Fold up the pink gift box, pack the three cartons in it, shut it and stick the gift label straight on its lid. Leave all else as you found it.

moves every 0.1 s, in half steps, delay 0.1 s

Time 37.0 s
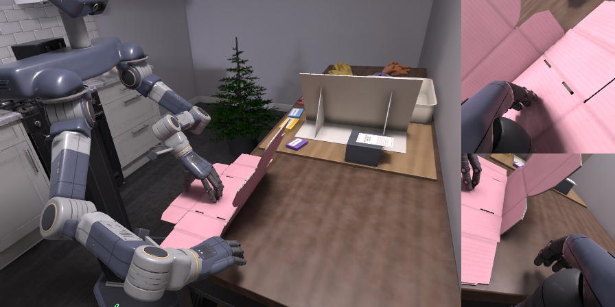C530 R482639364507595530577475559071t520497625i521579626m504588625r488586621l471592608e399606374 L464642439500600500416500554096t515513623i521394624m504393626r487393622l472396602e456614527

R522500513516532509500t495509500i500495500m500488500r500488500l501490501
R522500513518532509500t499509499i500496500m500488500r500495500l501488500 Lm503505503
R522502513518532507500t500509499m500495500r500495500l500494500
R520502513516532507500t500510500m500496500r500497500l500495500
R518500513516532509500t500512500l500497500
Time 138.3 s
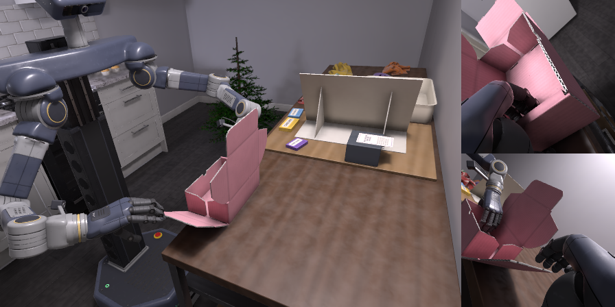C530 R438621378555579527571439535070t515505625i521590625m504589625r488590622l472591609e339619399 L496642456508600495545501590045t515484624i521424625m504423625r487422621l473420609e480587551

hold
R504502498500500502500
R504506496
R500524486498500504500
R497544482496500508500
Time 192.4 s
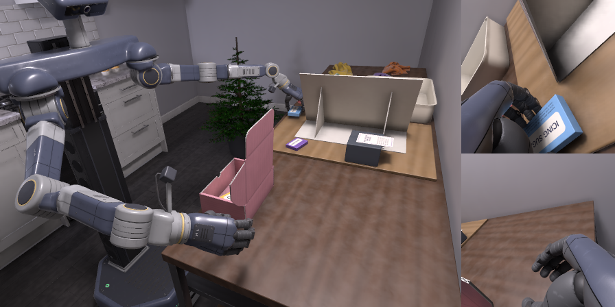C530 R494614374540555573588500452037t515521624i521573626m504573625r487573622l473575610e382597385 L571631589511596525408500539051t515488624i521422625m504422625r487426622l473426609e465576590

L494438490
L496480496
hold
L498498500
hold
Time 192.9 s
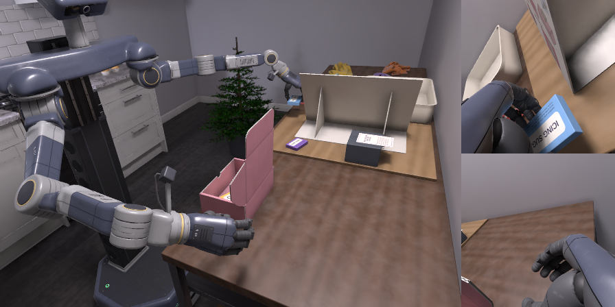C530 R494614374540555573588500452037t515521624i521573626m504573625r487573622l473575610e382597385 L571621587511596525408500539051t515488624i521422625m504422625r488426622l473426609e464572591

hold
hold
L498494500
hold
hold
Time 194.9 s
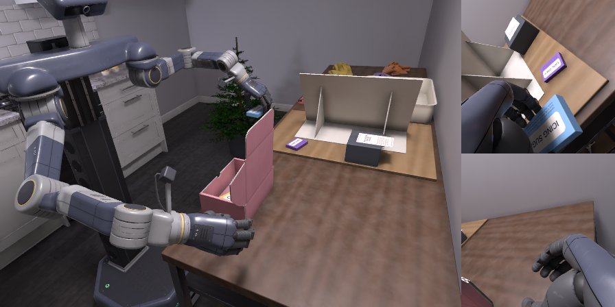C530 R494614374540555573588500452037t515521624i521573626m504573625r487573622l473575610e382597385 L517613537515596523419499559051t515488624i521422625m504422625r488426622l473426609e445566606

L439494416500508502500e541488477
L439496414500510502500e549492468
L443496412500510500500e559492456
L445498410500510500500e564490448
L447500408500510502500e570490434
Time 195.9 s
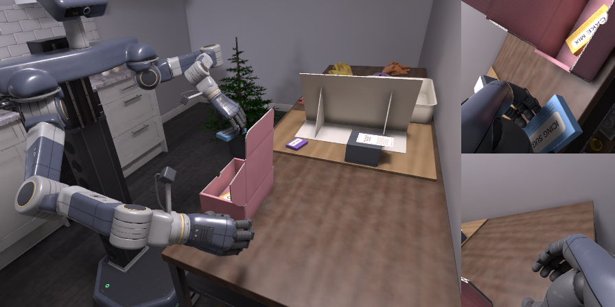C530 R494614374540555573588500452037t515521624i521573626m504573625r487573622l473575610e382597385 L490613486517596521431497572051t515488624i521422625m504422625r488426622l473426609e477561572

L465506403498510500500e537498391
L469506403498508500500e529504395
L477508403500508502500e519506393
L489510400500510500500e511506402
L499512400498510500500e503512408
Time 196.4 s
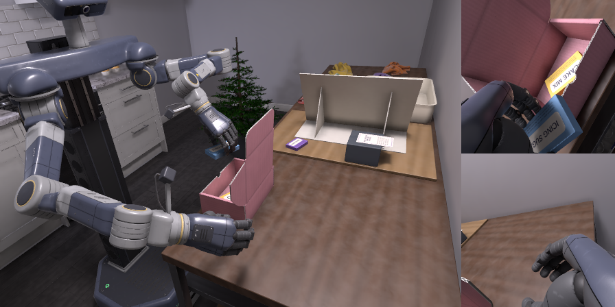C530 R494614374540555574588500452037t515521624i521573626m504573625r487573622l473575610e382597385 L483615458518596520437496578051t515488624i521422625m504422625r488426622l473426609e484561543

L509514402498510500500e497516414
L525516415e494516428
L540516429498504500500e492518442
L544526447e495520460
L543540465
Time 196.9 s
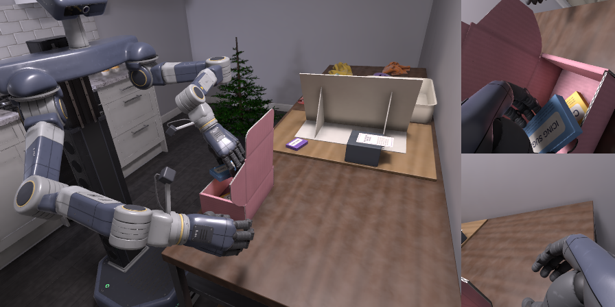C530 R494614373540555573588500452037t515521624i521573626m504573625r487573622l473575610e382597385 L491621435518597519441495581051t515488624i521422625m504422625r488426622l473426609e483565525

L529560483
L514572496
L506560504e498528498
L502538504e498516498
L500518504
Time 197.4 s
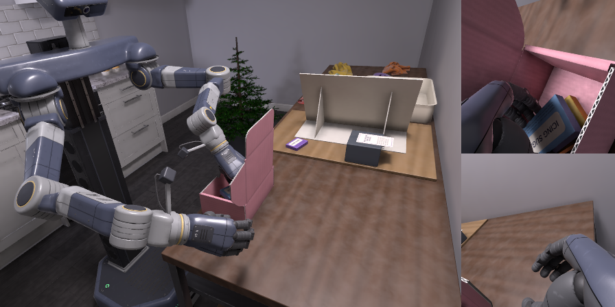C530 R494614373540555574588500452037t515521624i521573626m504573625r487573622l473575610e382597385 L495636432519597518441496581051t515488624i521422625m504422625r488426622l473426609e482573522

Li500508499m501505499r500502500
hold
hold
L500500502500500500500
hold
hold
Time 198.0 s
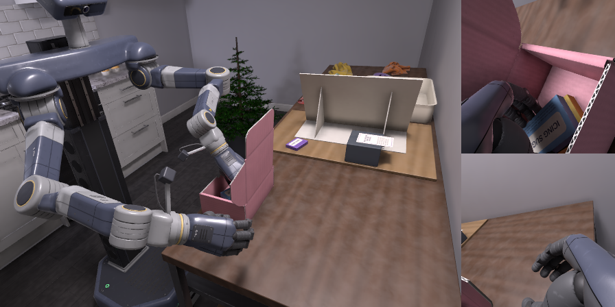C530 R494614374540555574588500452037t515521624i521573626m504573625r487573622l473575610e382597385 L495636432520596518441497581051t515488624i521422625m504422625r488427621l473426609e482574522

hold
L500498502500500500500
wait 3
Lt499485499
Lt499493500i500504500m500502500r500501500
L498500502t500501500i500499500m500499500r500499500
Lt500501500i500498500m500498500r500498500l500498500
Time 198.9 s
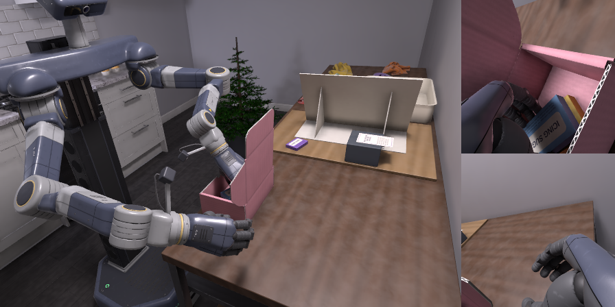C530 R494614373540555574588500452037t515521624i521573626m504573625r487573622l473575610e382597385 L495636432520596518441497581052t515489624i521422625m504421625r488427622l473426609e482573522

Lt500502500i500497500m500497500r500497500l500496500
Lt500503500i500496500m500496500r500495500l500495500
Lt500508500i500491500m500491500r500486500l500488500
Lt500508500i500490500m500490500r500484500l500486499
Lt500505500
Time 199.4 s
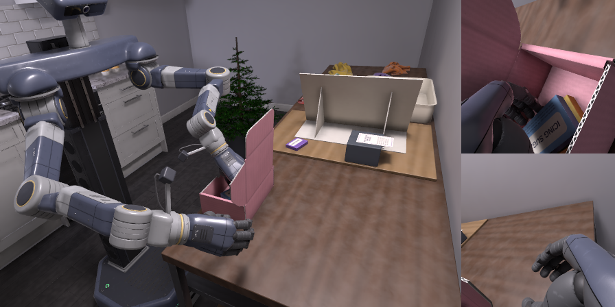C530 R494614373540555574588500452037t515521624i521573626m504573625r487573622l473575610e382597385 L495636432520596518441497581067t515496625i521414625m504413625r488416622l473415610e482574522

hold
Ll500497499
Li500499500
hold
L498478504500500502500
L498448506
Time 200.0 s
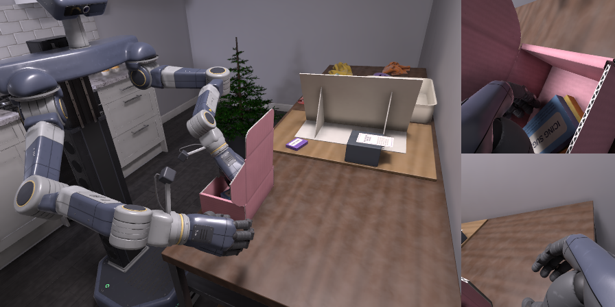C530 R494614373540555574588500452037t515521624i521573626m504573625r487573622l473575610e382597385 L495635432519596518441496581075t515499624i521408625m504409625r488408621l473406607e482573522

L492428510
L478422515e504458508
L459436531e505462518
L438458556e507476536
L438474576500498502500e508486550
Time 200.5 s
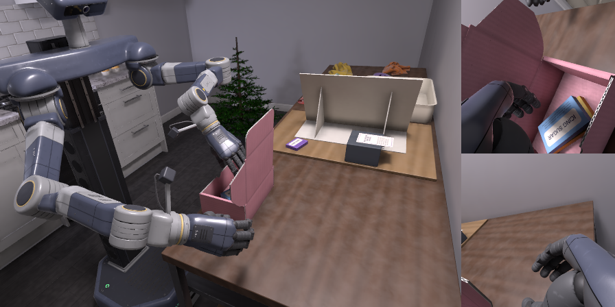C530 R494614373540555574588500452037t515521624i521573626m504573625r487573622l473575610e382596385 L487618439519597518442497581075t515499624i521408625m504408625r488408621l473406607e483564528

L453476586498496504500e508488568
L477480591496496504500e505492584
L503484596496496506500e499502602
L529490593496496506500e491510610
L549496584496496506500e483510609
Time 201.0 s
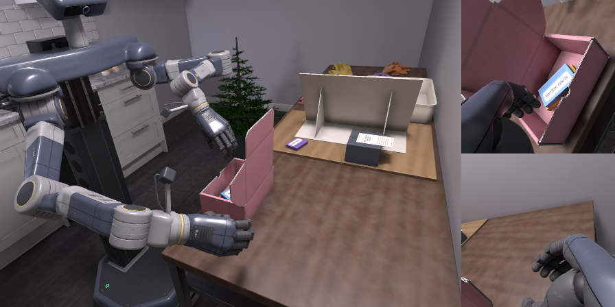C530 R494614374540555574588500452037t515521624i521573626m504573625r487573622l473575610e382596385 L483613463515598514439498579075t515499624i521408625m504408625r488408621l473406607e483563553

L562500576496494506500e475514599
L572502570494494504500e473518587
L578504564494496504500e470518573
L580504559496496504500e472518561
L582506555496496504500e477520543
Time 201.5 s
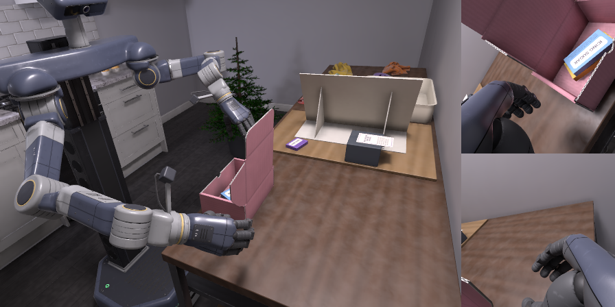C530 R494614374540555573588500452037t515521624i521573626m504573625r487573622l473575610e382596385 L503614482510599510436498577075t515499624i521408625m504408625r488408621l473406607e475567576

L584508553494496504500e479520535
L584508551494496504500e485520522
L586508547494496504500e490518512
L587510545494496504500e496518504
L587508545496496502500e502512496
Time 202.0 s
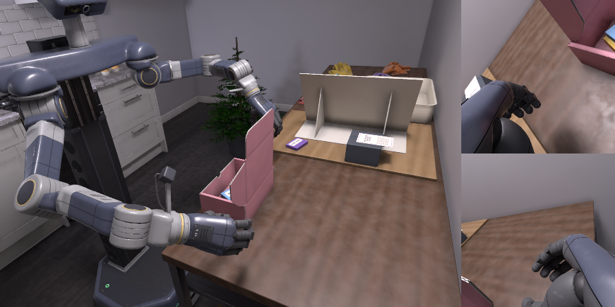C530 R494614374540555573588500452037t515521624i521573626m504573625r487573622l473575610e382596385 L527617495504600505433499574075t515499624i521408625m504408625r488408621l473406607e472572582

L587510543496496502500
L587510539494496504500
L587510539494496504500
L587508539494496502500
L563508530496496502500
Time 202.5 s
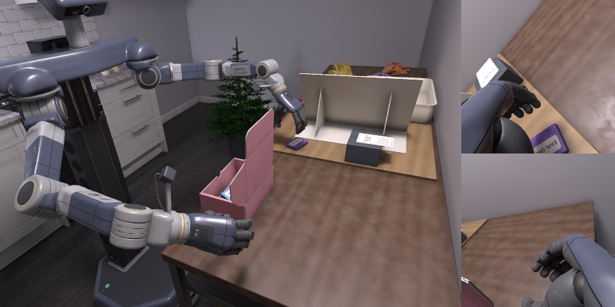C530 R494614374540555573588500452037t515521624i521573626m504573625r487573622l473575610e382597385 L552620506500600500430500572075t515499624i521408625m504408625r488408621l473406607e475576575

L526504513
Le502492496
hold
hold
hold
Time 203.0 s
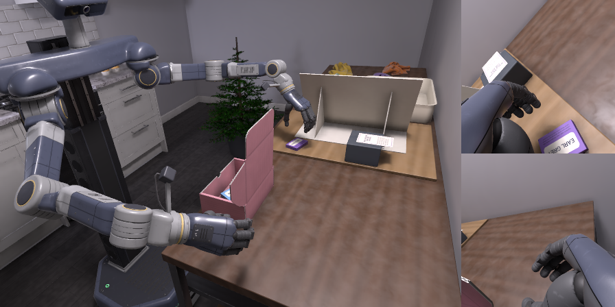C530 R494614374540555573588500452037t515521624i521573626m504573625r487573622l473575610e382597385 L555620508500600500430500571075t515499624i521408625m504408625r488408621l473406607e476576574

hold
hold
L500500500
hold
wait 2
L496530500t500495500i500505500m500504500r500504500l500504502
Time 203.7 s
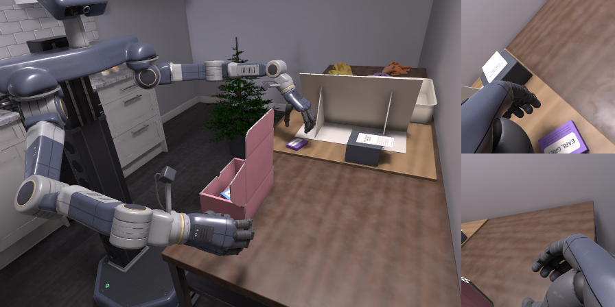C530 R494614374540555573588500452037t515521624i521573626m504573625r487573622l473575610e382597385 L556621508500600500430500571075t515499624i521408625m504408625r488408621l473406607e476576573

L496562502
L496570502t500499500i500501500m500501500
L498562502t500492500i500504500m500503500
L498548502t500501500i500501500m499500500r500501500
L496532500t500493500i500504500m500502500e500510494
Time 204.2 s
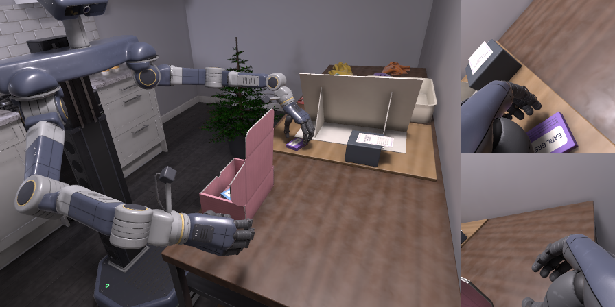C530 R494614374540555573588500452037t515521624i521573626m504573625r487573622l473575610e382597385 L556636508499600500430500571064t515492625i521414625m504413625r488411621l473410609e475585572

L496516500t500502500i500499500m500499500
Lm501500500
hold
hold
Lm499500500
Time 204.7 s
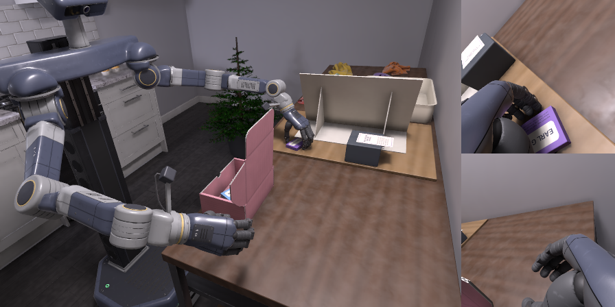C530 R494614374540555573588500452037t515521624i521573626m504573625r487573622l473575610e382597385 L556639508500600500430500571065t515493625i521413625m504413625r488412621l473410609e474585572

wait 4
Lt500493500i500508500m500508500r500509500l500509500
Lt500489500i500512500m500512500r500512500l500512500
Lt500489500i500512500m500512500r500512500l500511500
Lt500495500i500508500m500512500r500511500l500510500
Lt500496499i500501499m501499499r500501500l500502500
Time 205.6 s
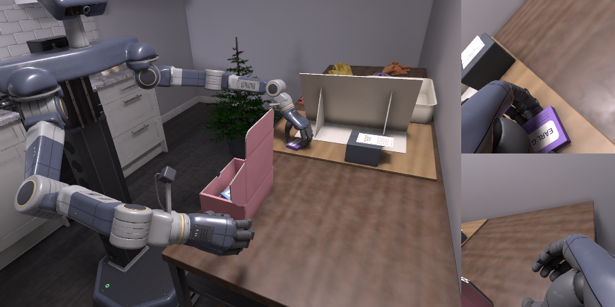C530 R494614374540555573588500452037t515521624i521573626m504573625r487573622l473575610e382597385 L556639508500600500430500571050t515489625i521424626m503424626r487425622l473425609e474585572

Lt500489499i500502499m501498499r500501500
Lt500482498i500504499m500499499r500501500
Lt500485498r500501500
Lt499484498i500509499m500505499r500502499l500502500
hold
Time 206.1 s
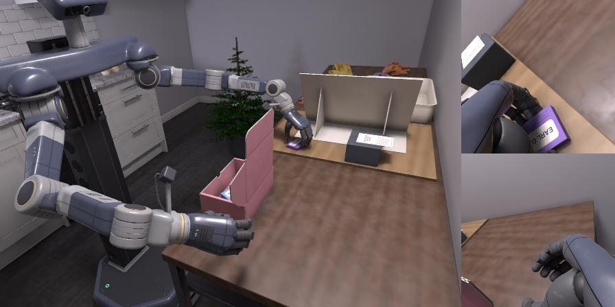C530 R494614374540555573588500452037t515521624i521573626m504573625r487573622l473575610e382597385 L556639508500600500430500571049t516486624i521422625m504422625r487423622l473424609e474585572

hold
hold
hold
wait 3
L498468500
L498438500
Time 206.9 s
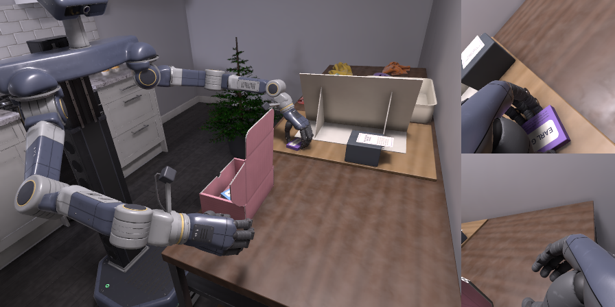C530 R494614374540555573588500452037t515521624i521573626m504573625r487573622l473575610e382597385 L556637508500600500430500571049t515486624i521422625m504422625r487423622l473426609e475584572

L496414502
L496408500
L496440500e508466498
L496480498500500500500
hold
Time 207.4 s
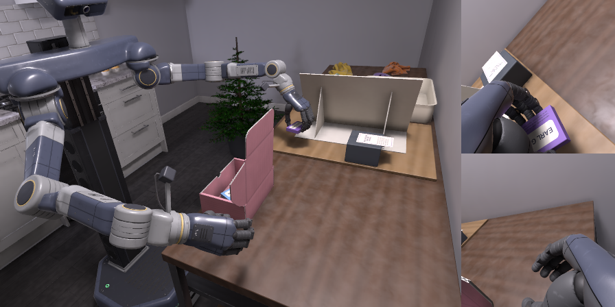C530 R494614374540555573588500452037t515521624i521573626m504573625r487573622l473575610e382597385 L555620508500600500430500571049t515486624i521422625m504422625r487423622l473426609e476576574

hold
hold
hold
R512500502506512496500 L456490489
R528500503512524492500 L413482479
R532500505512526490500 L397480473502498500500
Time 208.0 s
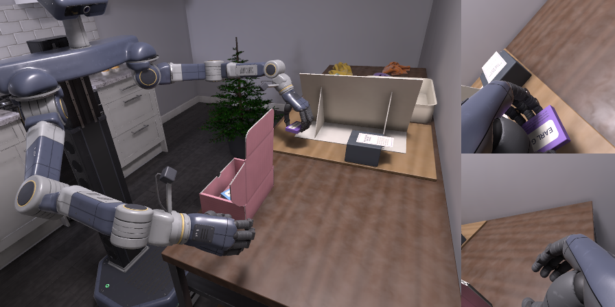C530 R497614374546552573585500447037t515521624i521573626m504573625r487573622l473575610e381599386 L549619506500600500430500571049t515486624i521422625m504422625r487423622l473426609e473576579

R532500509512524492500 L399480471502498502500e483482531
R533500533508516494500 L401482467e489478520
R530500551 L403484463e491482516
R517500539 L403486457500498502500e500484502
L407486455e508486490
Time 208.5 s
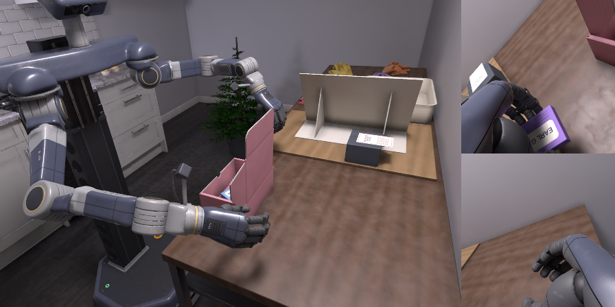C530 R506614381558544568576500435037t515521624i521573626m504573625r487573622l473575610e383603389 L522615497500600501429499570049t515486624i521422625m504422625r487423622l473426609e469571586

R498498502 L408486447500500502500e515484480
L412490441500500502500e523484467
L416494437e530484451
L422496430500498502500e536482437
L428500424500498504500
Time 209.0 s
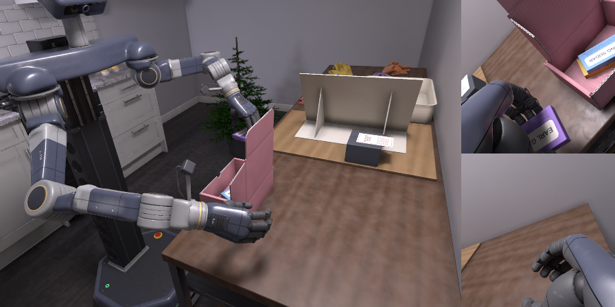C530 R507614382558544568576500435037t515521624i521573626m504573625r487573622l473575610e383603389 L498612481499600501428498569049t515486624i521422625m504422625r487423622l473426609e475566576

L433500420
L441504416e533492399
L451508412502498502500e529492393
L469512407e521500393
L489516406e511504400
